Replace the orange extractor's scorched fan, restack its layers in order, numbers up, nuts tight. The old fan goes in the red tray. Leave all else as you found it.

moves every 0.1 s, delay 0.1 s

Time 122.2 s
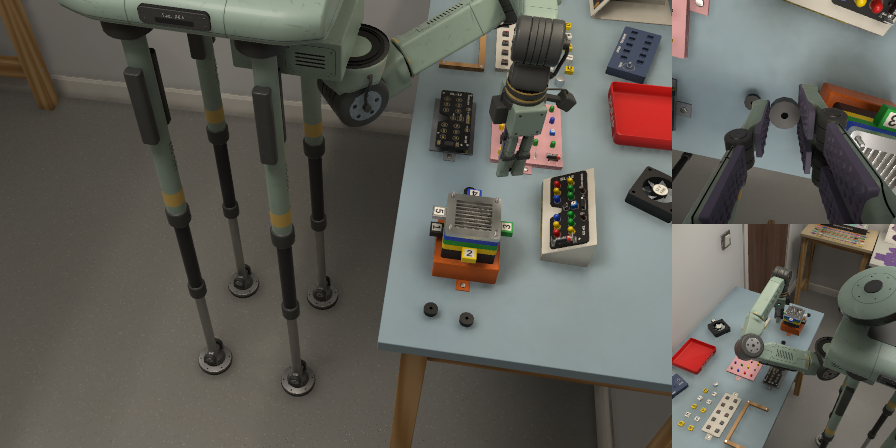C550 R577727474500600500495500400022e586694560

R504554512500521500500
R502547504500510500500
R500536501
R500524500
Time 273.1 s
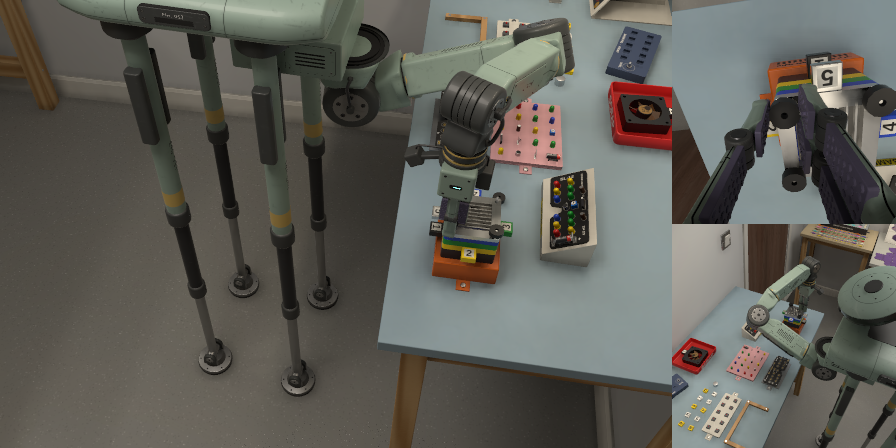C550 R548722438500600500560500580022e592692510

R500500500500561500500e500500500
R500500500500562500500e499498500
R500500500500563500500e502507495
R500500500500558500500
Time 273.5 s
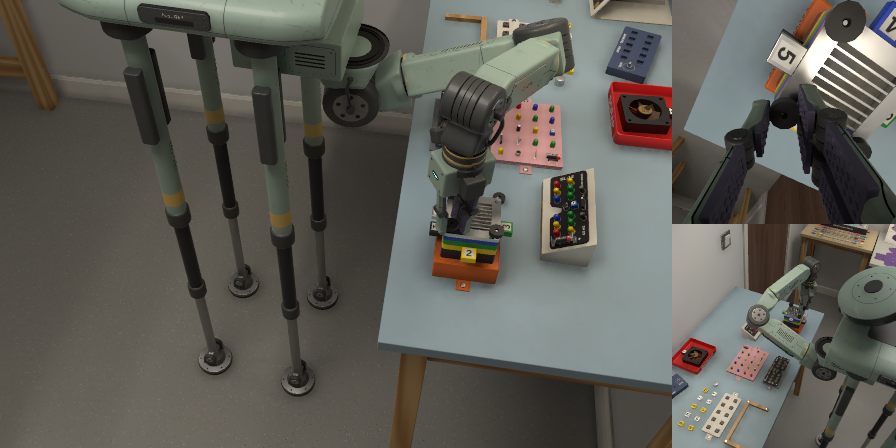C550 R548722438500600500599500515022e592693509

R500500500500538500500
hold
R500500500500502500500
hold
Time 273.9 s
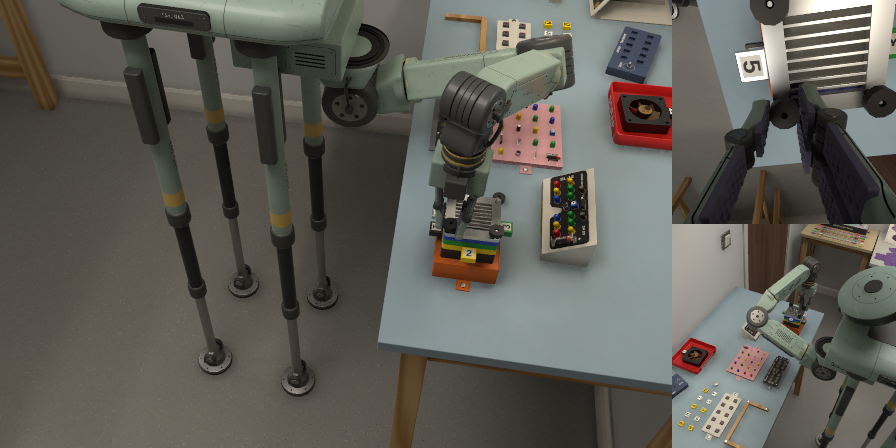C550 R548722438500600500596500471022e593698506

R501500500500496500510
R500500500500475500509
R500500500500453500500
R500500500500441500500e491469520
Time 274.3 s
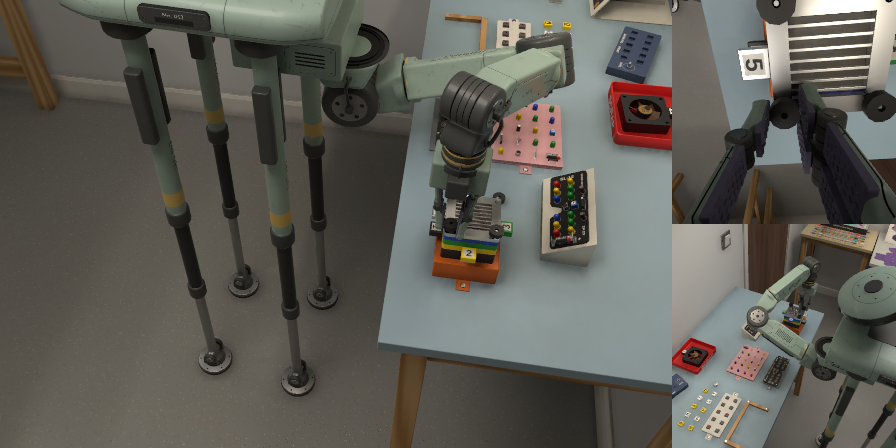C550 R548722438500600500600500494022e592693509

R500500500500439500500
R500500501500437500500e489473516
R500500500500438500500e494487508
R501500500500439500500e498496503
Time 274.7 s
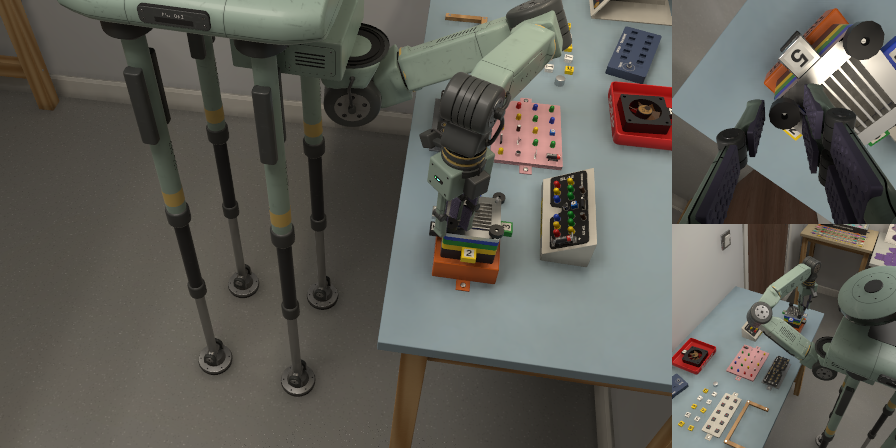C550 R548722438500600500568500573031e588683515

R500500500500437500500e500500501
R500500500499438500500e501503499
R500500500499438500500e502505498
R500500500500438500500e500499500
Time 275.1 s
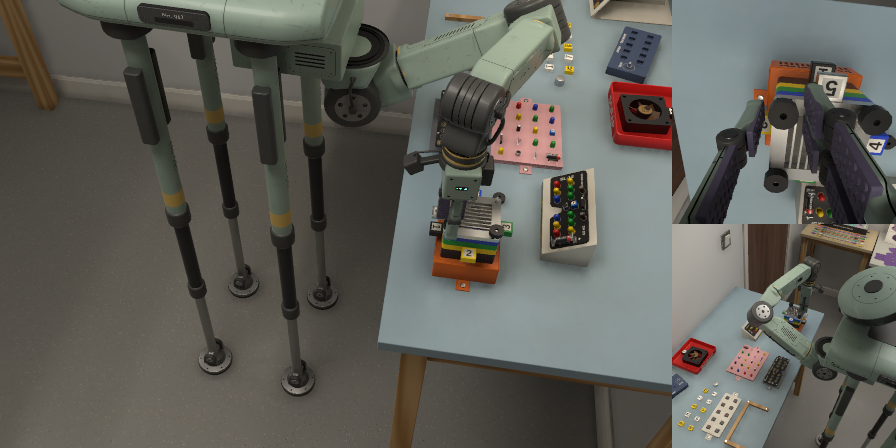C550 R548722438500600500485500599031e588684515

R500500500500439500500e499497501
R500500500500438500500e500500500
R500500500500438500500e500501500
R500500500500438500500e500501499
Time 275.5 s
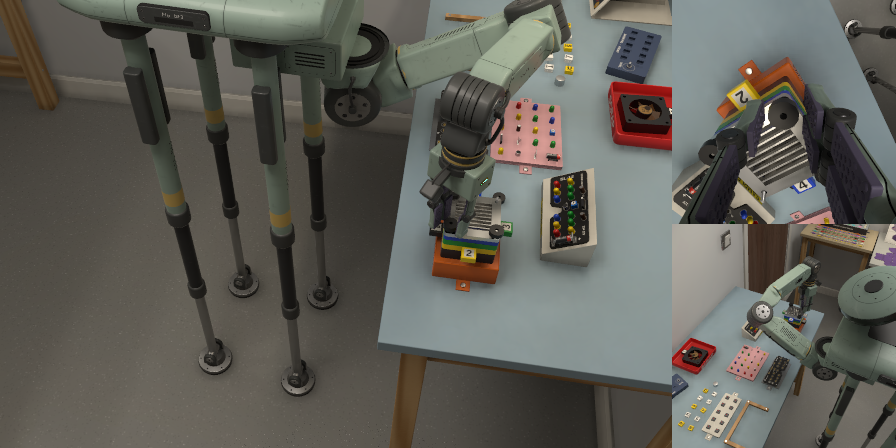C550 R548722438500600500414500551031e588683516

R500500500500437500500e499497501
R500500500500437500500e499498501
R500500500500438500500e501501500
R500500500500438500500e502505498
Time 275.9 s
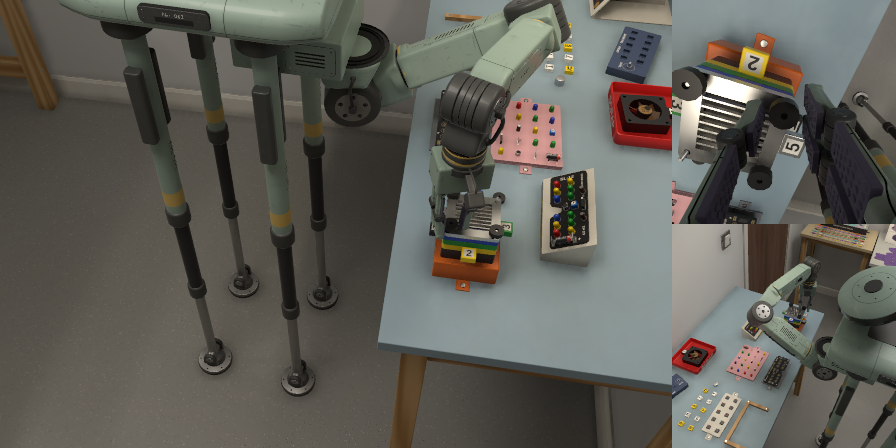C550 R548722438500600500407500464031e588683516

R500500500500438500500e500500500
R500500500500437500500e499498501
R500499500500438500500e500499501
R500500500500438500500e500500500
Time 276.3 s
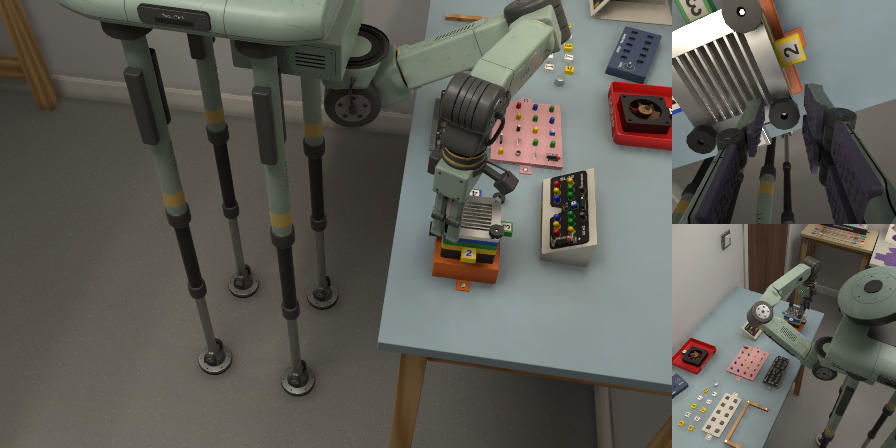C550 R548722438500600500469500405031e588683516

R500500500500446500487e498497502
R500500500500487500500
R500500500500533500500e510521488
R500500500500557500500
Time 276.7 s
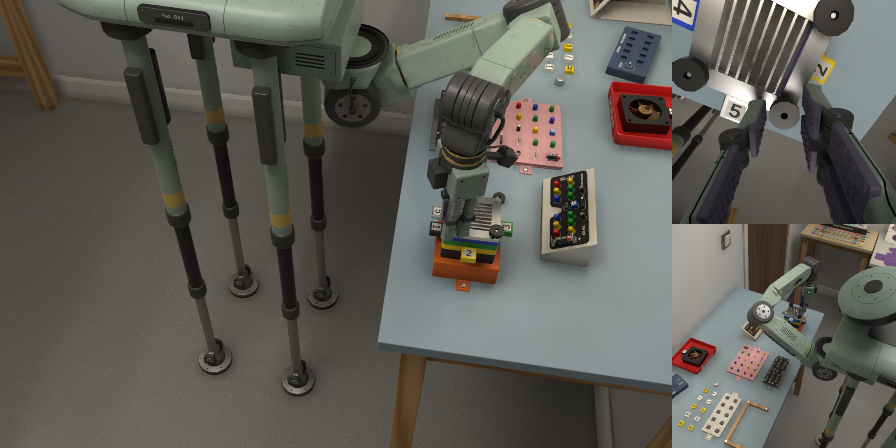C550 R548722438500600500512500401023e589686514

R500501500500562500500e509523486
R500500500500563500500e504513492
R500500500500562500493e501505497
R500500500500562500504e500501500
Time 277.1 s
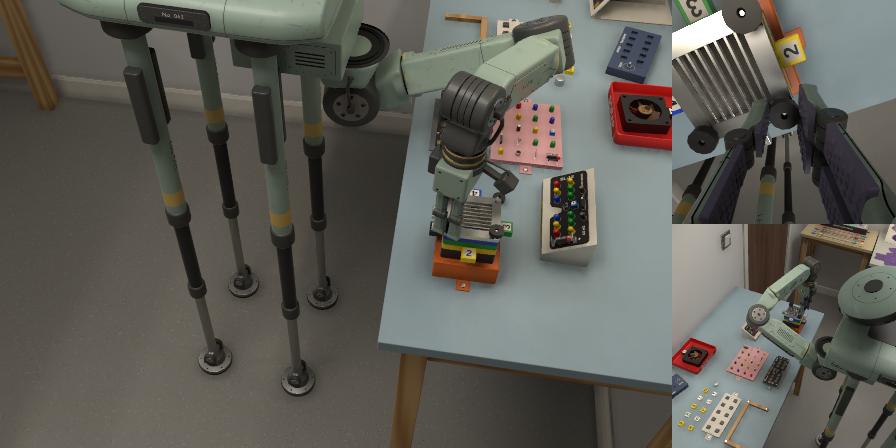C550 R548722438500600500424500435022e592692510

R500500500500563500500e501502499
R500500500500563500500e500501499
R500500500500562500500e500500500
R500500501500562500500e499497502
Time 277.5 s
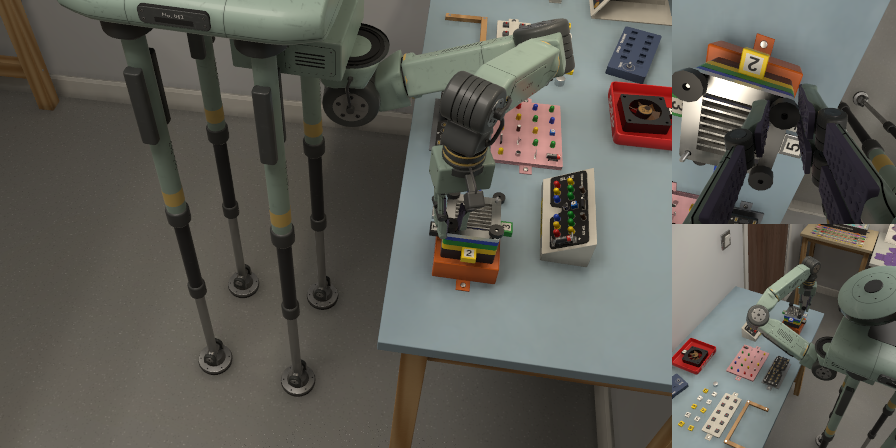C550 R548722438500600500400500509022e592693510

R500500501500562500500e500500500
R500500501500562500500e500501499
R500500501500563500500e500500500
R500500501500563499500e499497501
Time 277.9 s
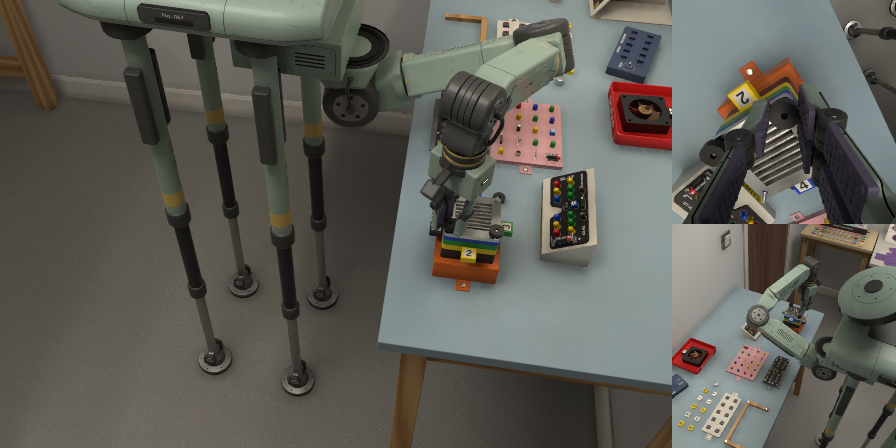C550 R548722438500600500445500583022e592693510

R500500501500561499500e500500499
R500500501500561500500e501503498
R500500500500562500500e500500500
R501500500500563500500e498496502
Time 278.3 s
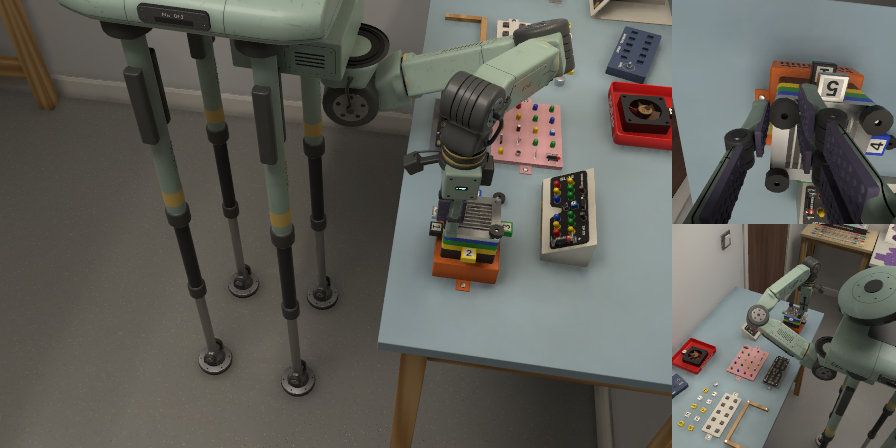C550 R548722438500600500530500596022e592693510

R501500500500563500500e499499501
R501500500500563499500e500502497
R501500500500561499500e500500499
R500500500500562499500e502507495
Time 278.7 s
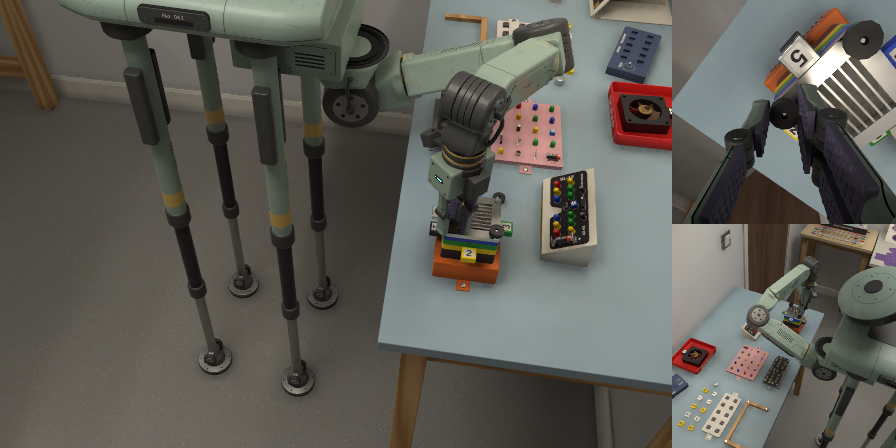C550 R548722438500600500593500536022e592693510

R501500500500558499500e503511493
R501500500500538500500
R500500500500514500500e500501499
hold
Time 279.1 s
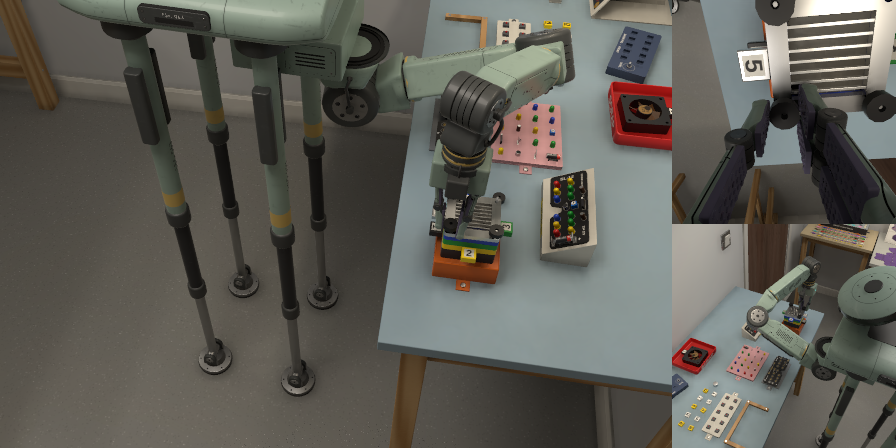C550 R548722438500600500596500471022e593696508

hold
R500500500500475500510
R500500500500450500509
R500500500500438500500e489468519
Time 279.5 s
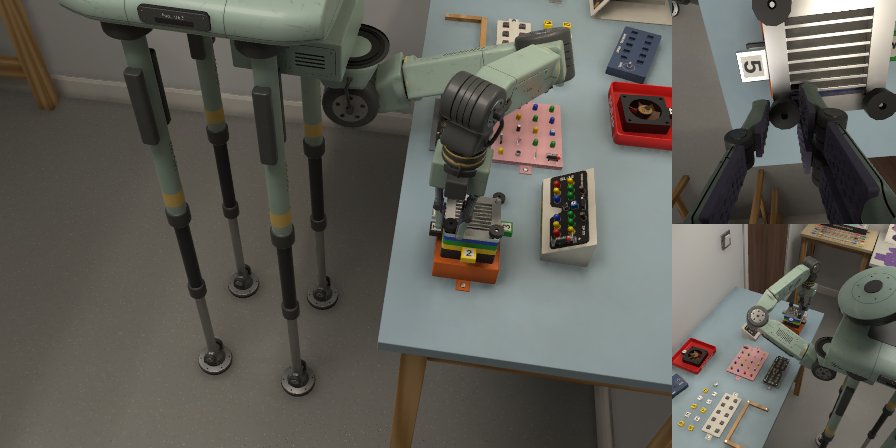C550 R548722438500600500600500493026e591691511

R500500500500438500500
R501500500500437500500e492481511
R500500500500439500500e499497502
R500500499500439500500e502504498
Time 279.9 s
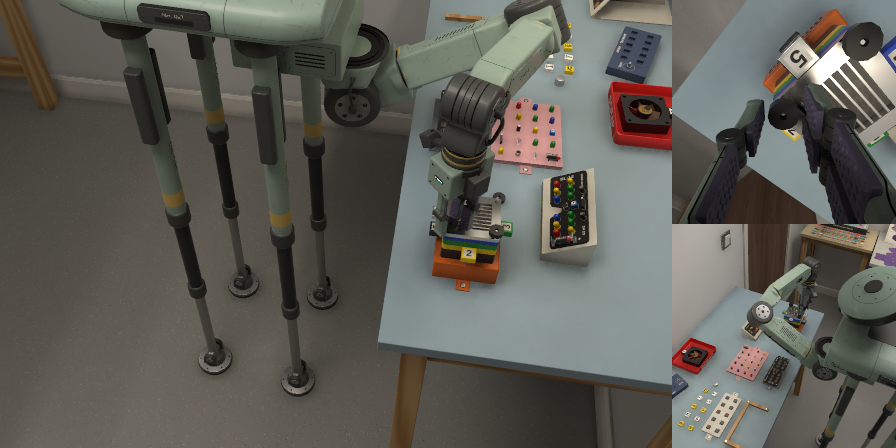C550 R548722438500600500568500574031e588683515

R500500500500438500500e500500501
R500500500499437500500e499498502
R500500500499438500500e500499501
R500500500500438500500e501501500
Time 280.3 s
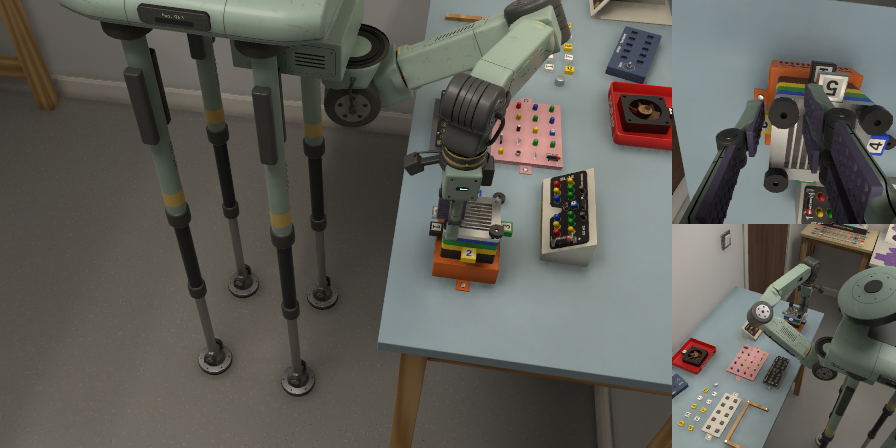C550 R548722438500600500486500599031e588683516

R500500500500438500500e501502499
R500500500500439500500e499498501
R500500500500437500500e499498501
R500500500500438500500e500501500
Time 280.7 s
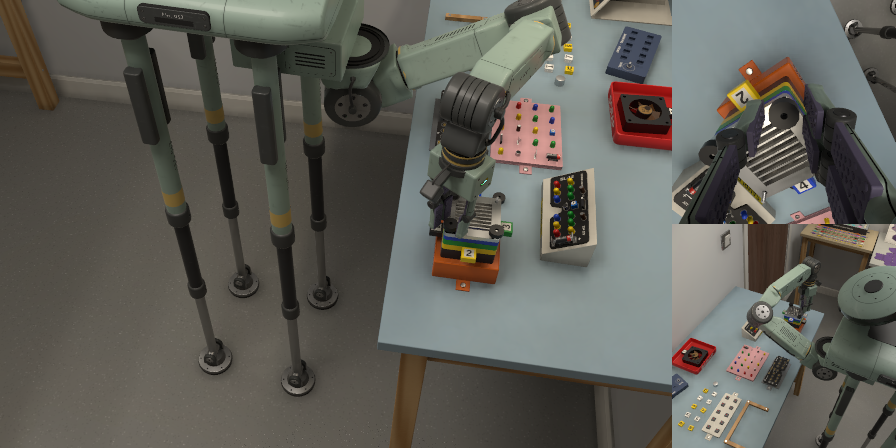C550 R548722438500600500414500551031e588682516

R500500500500437500500e502505498
R500500500500438500500e501501500
R500500500500439500500e500499501
R500500500500437500500e499497502
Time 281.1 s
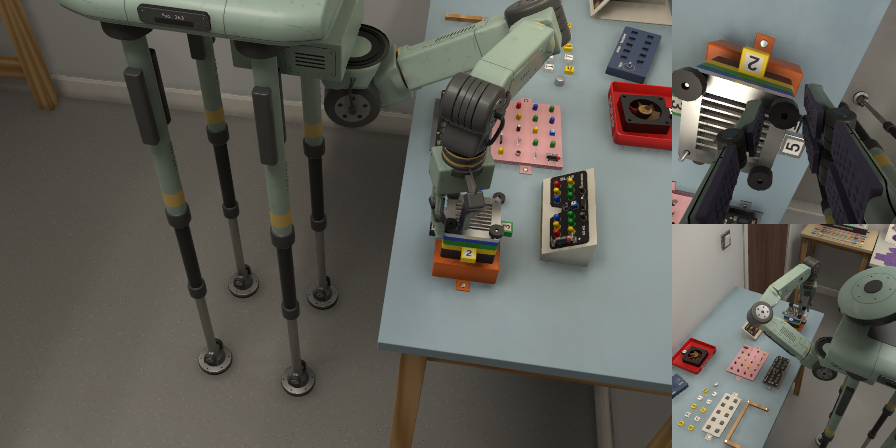C550 R548722438500600500407500464031e588683515

R500500500500438500500e500500501
R500500500500438500500e501502499
R500500500500438500500e502504498
R500500500500438500500e500499501
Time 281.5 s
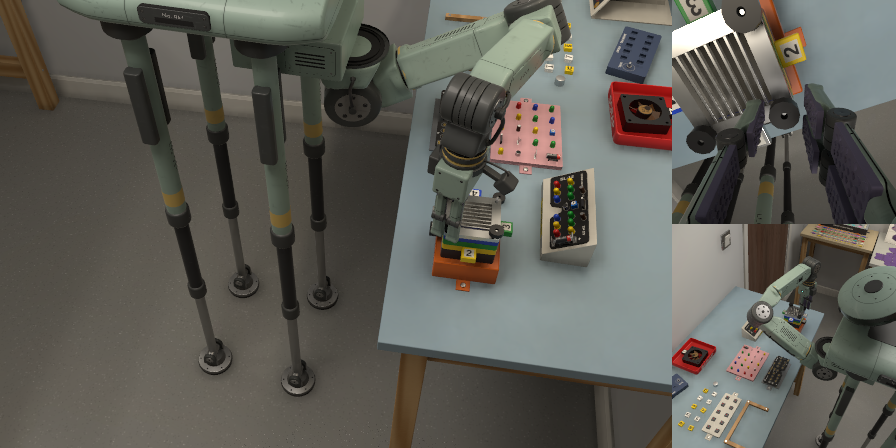C550 R548722438500600500470500405031e588683515

R500500500500446500487e501501500
R500500500500487500500e506513493
R500500500500533500500
R500500500500557500500
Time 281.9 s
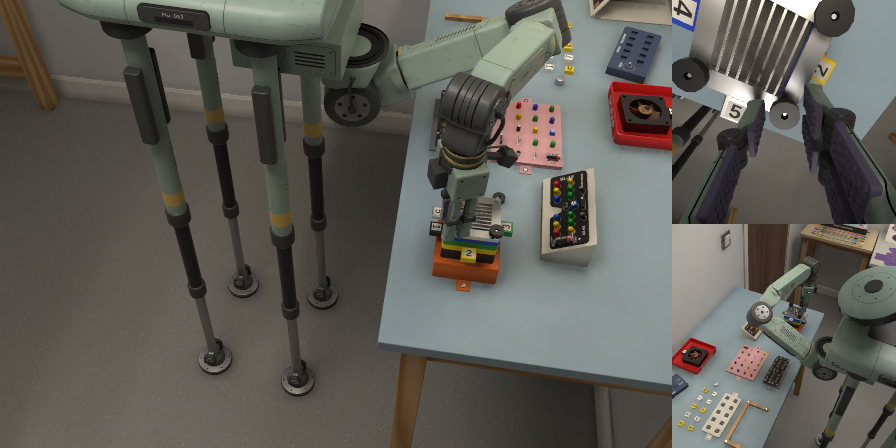C550 R548722438500600500512500401025e590688513

R500500500500562500500e506518489
R500500500500562500500e501504497
R500500500500562500493e501502500
R500500500500563500504e500501499
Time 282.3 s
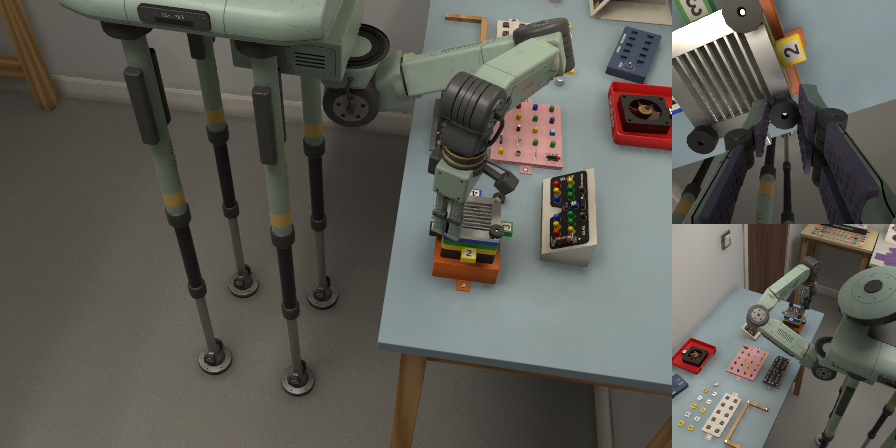C550 R548722438500600500424500435022e592692510

R500500500500563500500e500500500
R500500500500563500500e499497502
R500500500500562500500e500500500
R500500500500563500500e500501499
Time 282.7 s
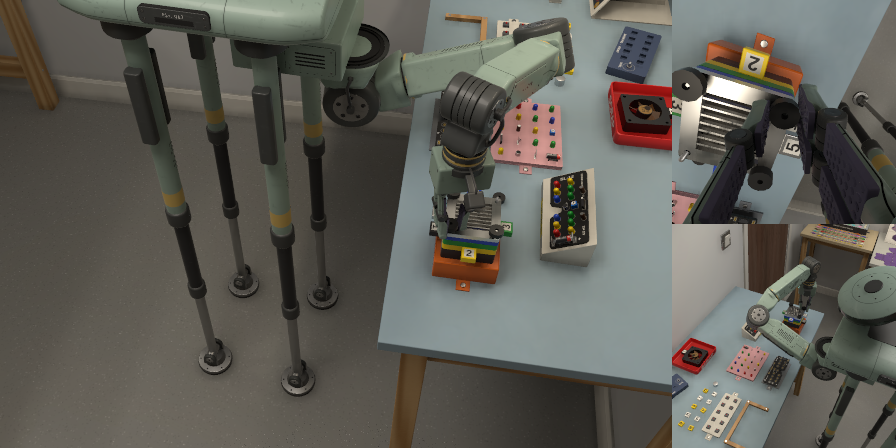C550 R548722438500600500400500508022e592692510

R500500500500563500500e500499500
R500500500500562500500e499497502
R500500500500562500500e500500500
R500500501500562500500e501504498
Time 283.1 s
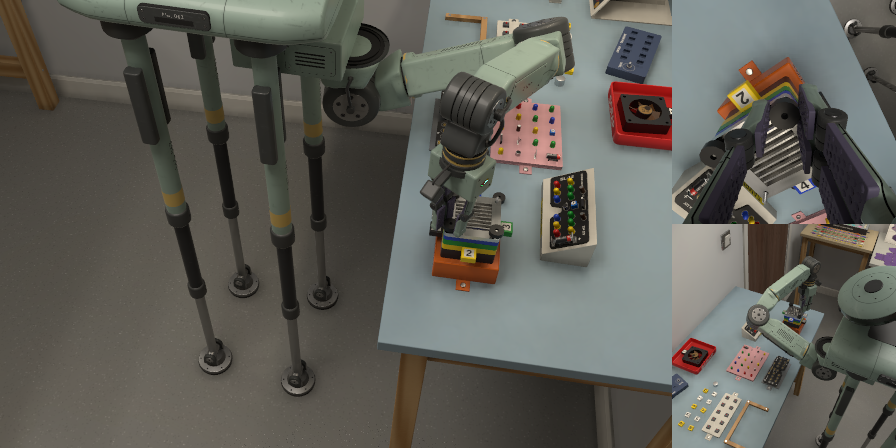C550 R548722438500600500444500583022e592692510

R500500501500562500500e500501498
R500500501500562500500e499497502
R500500501500562500500e500499501
R500500501500562500500e501502499
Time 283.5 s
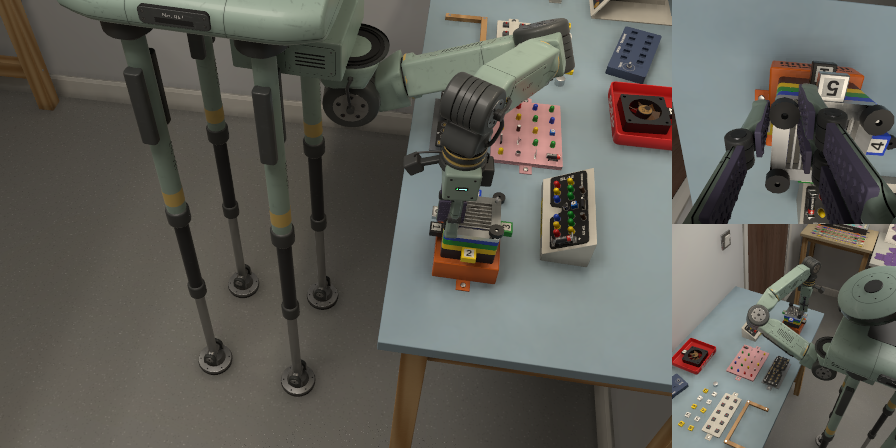C550 R548722438500600500530500595022e592692510

R500500500500562500500e500500500
R500500500500562500500e500500500
R500500500500563500500e501504499
R501500500500562500500e501502500
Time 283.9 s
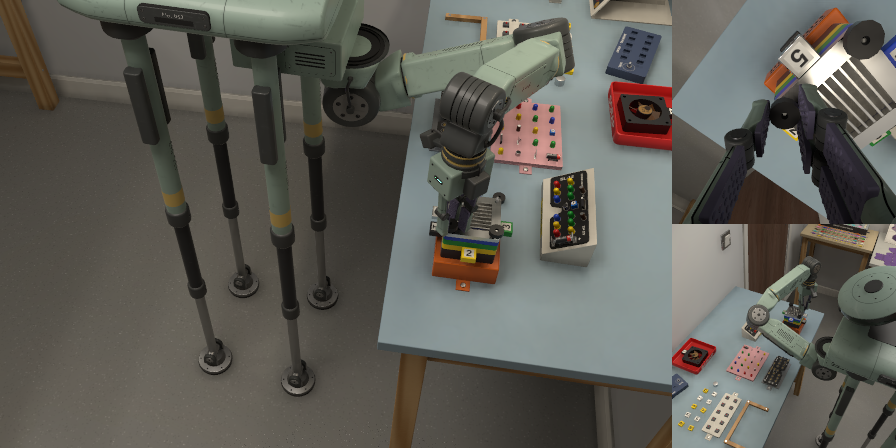C550 R548722438500600500593500536022e592693510

R501500500500558500500e502507496
R501500500500536500500
R501500500500514500500
hold
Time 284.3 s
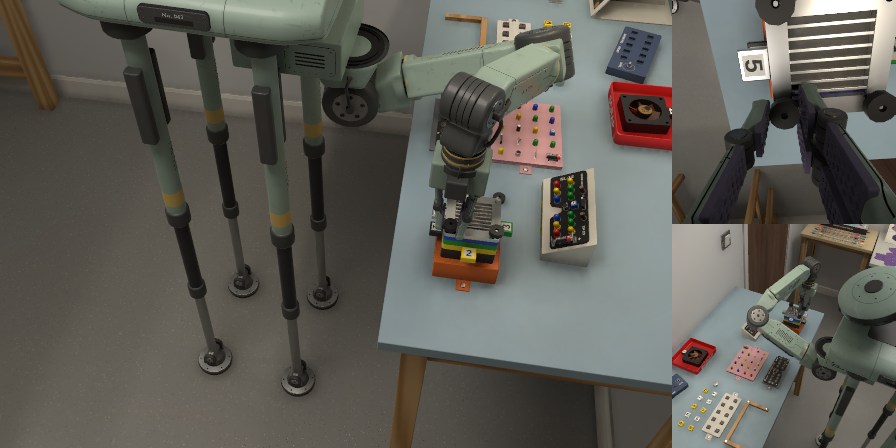C550 R548722438500600500596500471022e593695508

hold
R500500500500475500510
R500500500500450500509
R501500500500439500500e489469519
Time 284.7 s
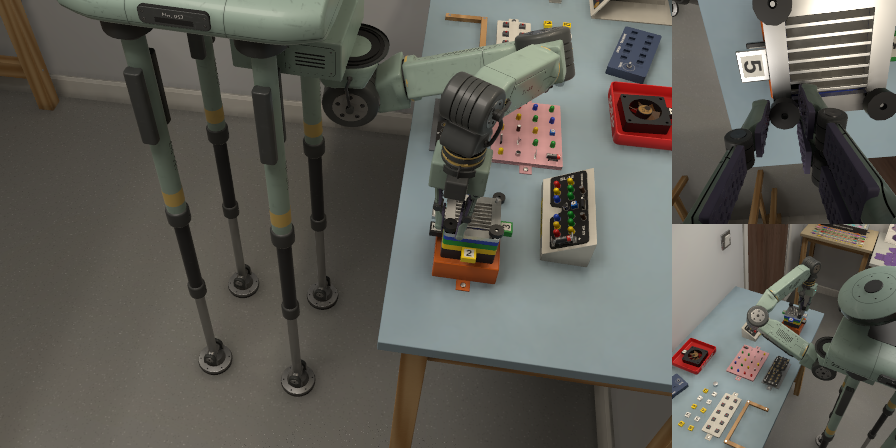C550 R548722438500600500600500492024e591691511

R500500500500437500500e489471517
R500500500499437500500e492482511
R500500500499438500500e498495504
R500500500500439500500e501502499
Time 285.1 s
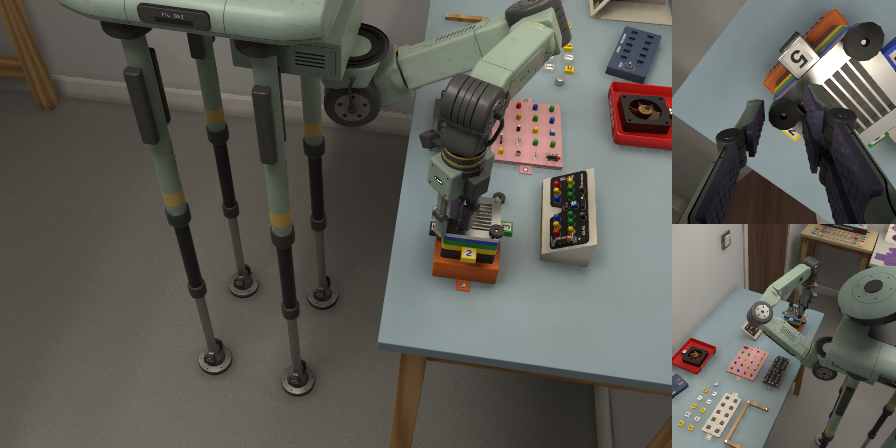C550 R548722438500600500568500574031e588683516

R500500500500438500500e500499500
R500500500500439500500e499499501
R500499500499438500500e500500501
R500500500499438500500e501502500
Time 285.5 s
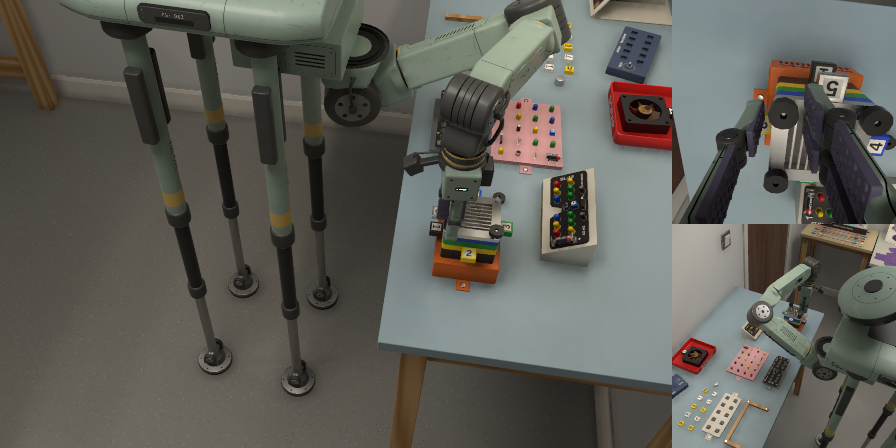C550 R548722438500600500486500599031e588683516

R500500500500438500500e501501499
R500500500500438500500e499498501
R500500500500437500500e499497502
R500500500500438500500e500500500
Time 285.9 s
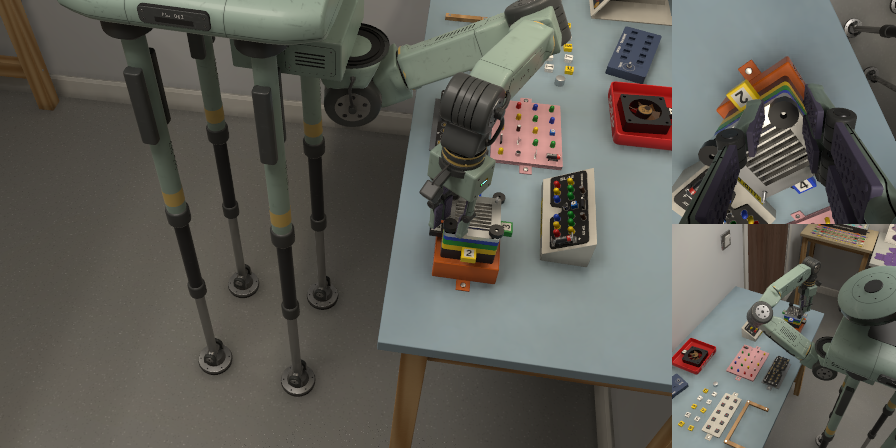C550 R548722438500600500414500551031e588682516

R500500500500438500500e502504498
R500500500500437500500e501502500
R500500500499437500500e500500501
R500500500500437500500e499498502
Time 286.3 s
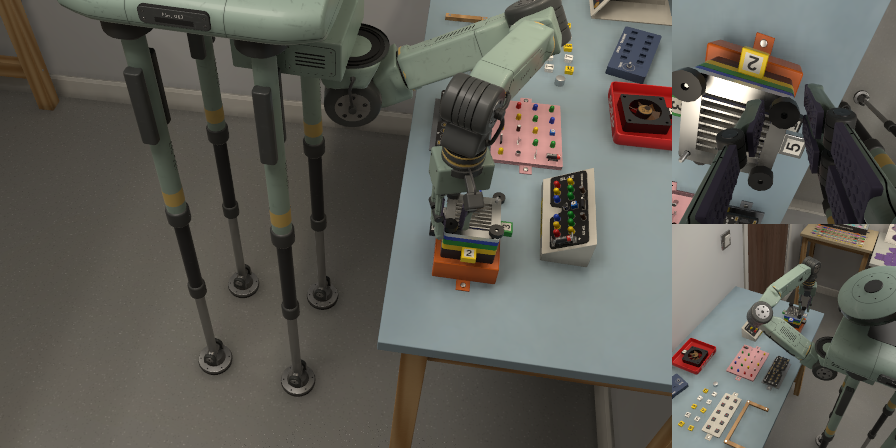C550 R548722438500600500407500463031e588683516

R500500500500439500500e500500500
R500500500500438500500e501502499
R500500500500438500500e502503498
R500500500500439500500e499498501
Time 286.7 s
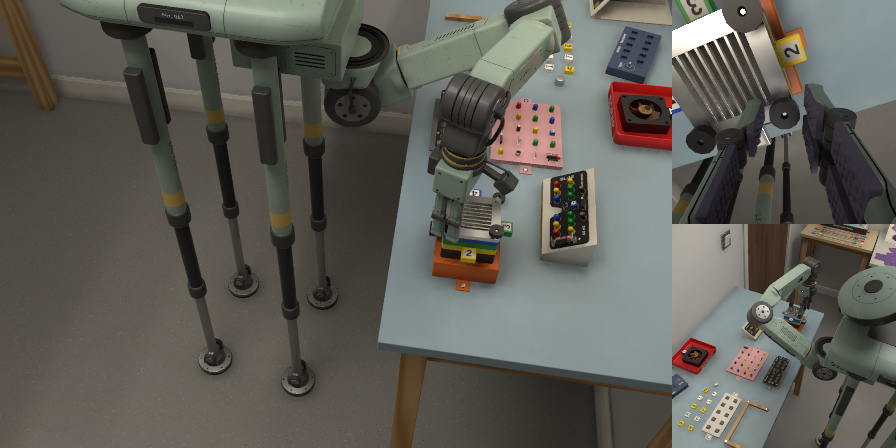C550 R548722438500600500470500405031e588683515

R500500499500446500487e500501499
R500500500500487500500
R500500500500533500500e511525486
R500500500500557500500
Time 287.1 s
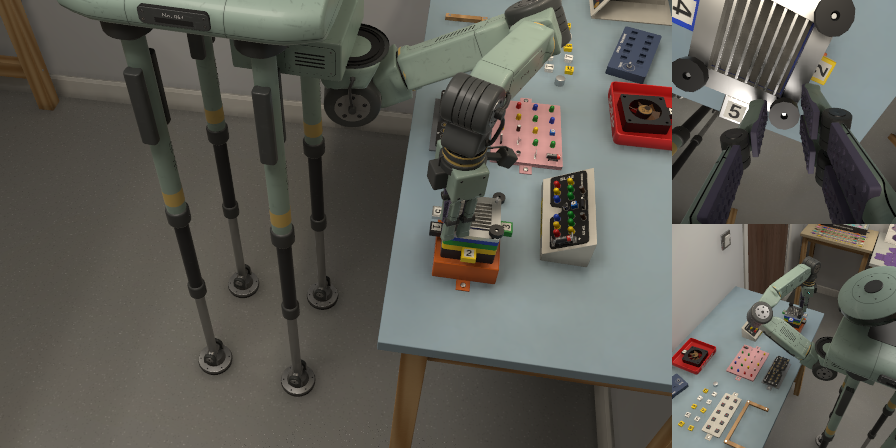C550 R548722438500600500513500401023e590688513

R500500500500562500500e506518489
R500500500500562500493e501504498
R500500500500561500504e501502499
R500500500500562500500e500501499
